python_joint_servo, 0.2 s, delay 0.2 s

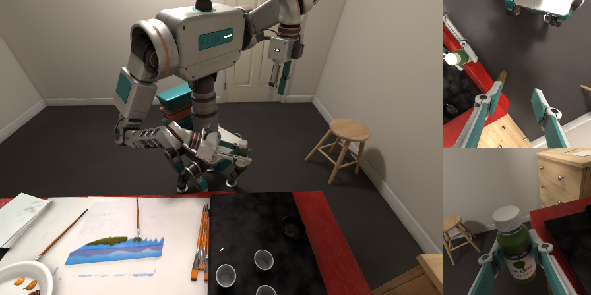R joints -8 27 8 132 -132 63 -48, 516 -236 131, 70 62 -34, 66 -75 0, 39. L joints 123 -3 -100 74 -94 107 -140, 510 -74 324, 0 0 -100, 0 100 0, 52. Torso joints 241. Camera 821 -686 643, -52 54 -66, 73 69 0
right.servo_j([-0.145, 0.474, 0.132, 2.296, -2.311, 1.096, -0.839])
right.gripper.move(0.039)
left.servo_j([2.154, -0.048, -1.740, 1.291, -1.642, 1.871, -2.451])
left.gripper.move(0.052)
torso.move(0.241)

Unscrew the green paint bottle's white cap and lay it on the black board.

right.servo_j([0.082, 0.455, -0.159, 2.211, -2.341, 1.155, -0.874])
right.gripper.move(0.032)
left.servo_j([2.070, -0.065, -1.765, 1.307, -1.675, 1.787, -2.389])
